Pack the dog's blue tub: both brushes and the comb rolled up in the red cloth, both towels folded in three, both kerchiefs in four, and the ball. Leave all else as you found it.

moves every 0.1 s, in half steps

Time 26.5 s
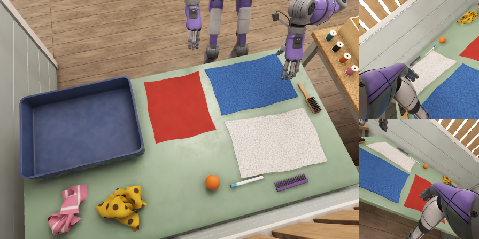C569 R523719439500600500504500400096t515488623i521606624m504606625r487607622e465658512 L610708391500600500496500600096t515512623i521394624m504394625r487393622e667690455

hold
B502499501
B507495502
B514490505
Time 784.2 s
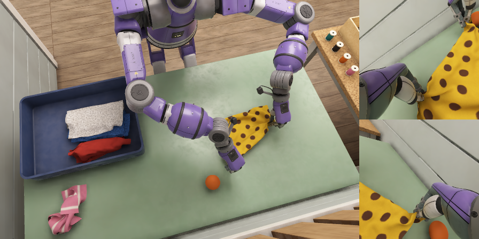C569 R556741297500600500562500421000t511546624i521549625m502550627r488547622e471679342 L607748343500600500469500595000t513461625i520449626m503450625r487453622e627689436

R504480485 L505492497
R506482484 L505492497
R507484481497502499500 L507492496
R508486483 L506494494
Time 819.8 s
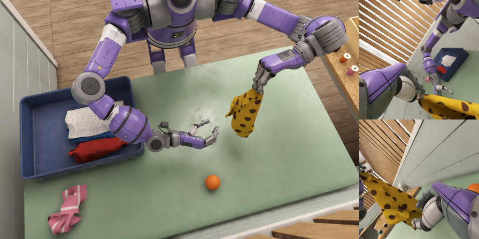C569 R535716328568518571572501431027t515526624i521568626m504568626r488569622e430671345 L564662341470587460593535507000t514456624i523449626m503452626r488453621e623678408

R543490500504470495500
R551492504504474495500
R543496510503484498500
R529498511
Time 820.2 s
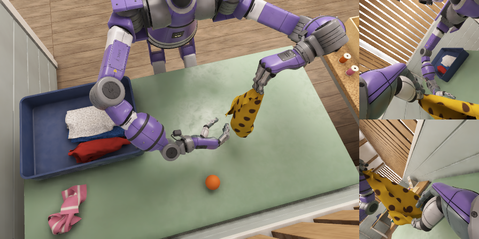C569 R544714330556514582582500443028t515526624i521568626m504569626r488569622e445672341 L565662341470587460593535507000t514456624i523449626m503452626r488453621e623678408

R522500514
R520500518
R516502520
R515502522
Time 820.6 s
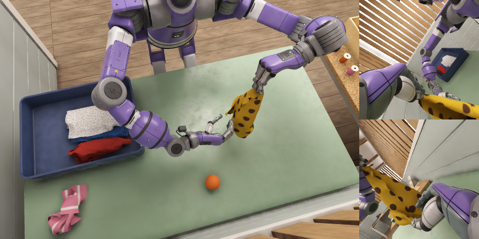C569 R548715334556514581582500443028t515526624i521568626m504569626r488569622e447673341 L564662341470587460593535506000t514456624i523449626m503452626r488453621e623678408

R510504522
R508506523
R507506524
R507506524
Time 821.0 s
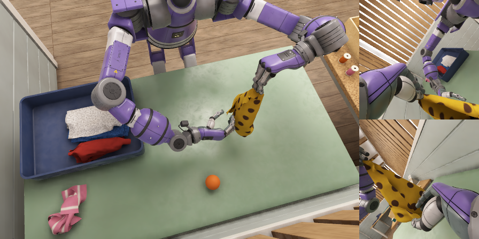C569 R550716339556514581582500443028t515526624i521568626m504569626r488569622e446674341 L564662341470587460593535506000t514456624i523449626m503452626r488453621e623678408

R503504515
hold
R500500500
hold
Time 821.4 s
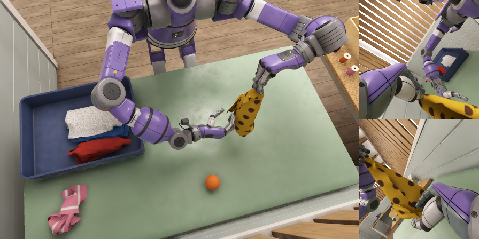C569 R550716340556514581582500443028t515526624i521568626m504569626r488569622e445674341 L564662341470587460593535507000t514456624i523449626m503452626r488453621e623678408

hold
hold
hold
hold
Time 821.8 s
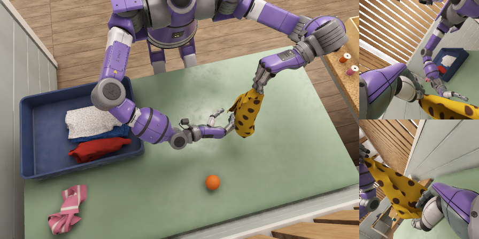C569 R550716340556514581582500443028t515526624i521568626m504569626r488569622e445674341 L564662341470587460593535507000t514456624i523449626m503452626r488453621e623678408

hold
hold
hold
hold
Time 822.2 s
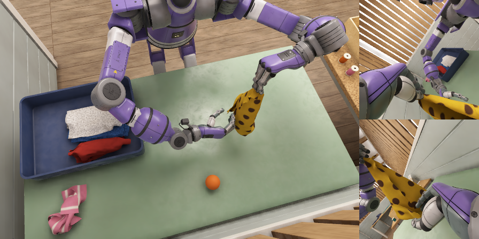C569 R550716340556514581582500443028t515526624i521568626m504569626r488569622e445674341 L564662341470587460593535507000t514456624i523449626m503452626r488453621e623678408

hold
hold
hold
hold
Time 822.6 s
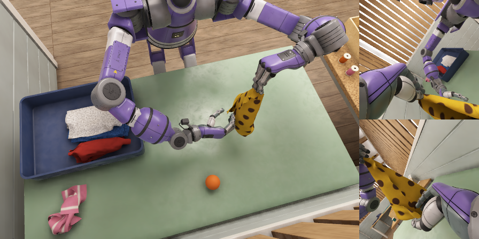C569 R550716340556514581582500443028t515526624i521568626m504569626r488569622e445674341 L564662341470587460593535507000t514456624i523449626m503452626r488453621e623678408

hold
hold
hold
hold
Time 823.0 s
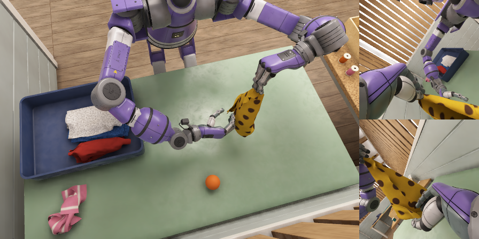C569 R550716340556514581582500443028t515526624i521568626m504569626r488569622e445674341 L564662341470587460593535506000t514456624i523449626m503452626r488453621e623678408

hold
hold
hold
hold
hold
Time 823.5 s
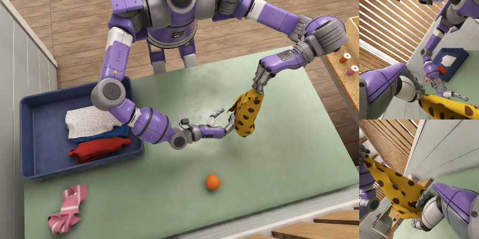C569 R550716340556514581582500443028t515526624i521568626m504569626r488569622e445674341 L564662341470587460593535506000t514456624i523449626m503452626r488453621e623678408

hold
hold
hold
hold
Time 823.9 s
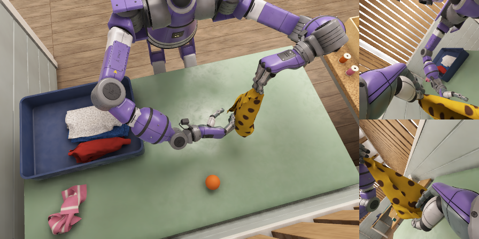C569 R550716340556514581582500443028t515526624i521568626m504569626r488569622e445674341 L564662341470587460593535507000t514456624i523449626m503452626r488453621e623678408

hold
hold
hold
hold
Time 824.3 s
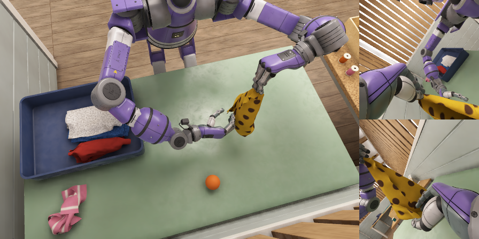C569 R550716340556514581582500443028t515526624i521568626m504569626r488569622e445674341 L564662341470587460593535507000t514456624i523449626m503452626r488453621e623678408

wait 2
Rt500501500i500498500m500498500r500499500
R499500503t500505500i500494500m500494500r500495500
R501500504
R501498504t500504500i500494500m500494500r500495500
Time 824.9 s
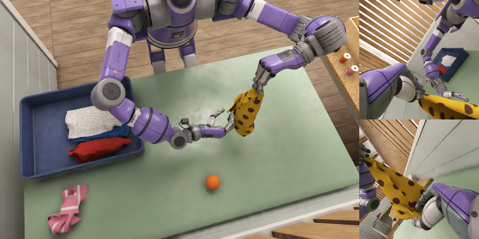C569 R550716341556514581582500443019t515529624i521564626m504564626r488565622e445674341 L564662341470587460593535506000t514456624i523449626m503452626r488453621e623678408

R501498504t500504500i500494500m500494500r500495500
R499500503t500504500i500494500m500494500r500495500
R499500503t500504500i500494500m500494500r500495500
R501500504t500504500i500494500m500494500r500495500
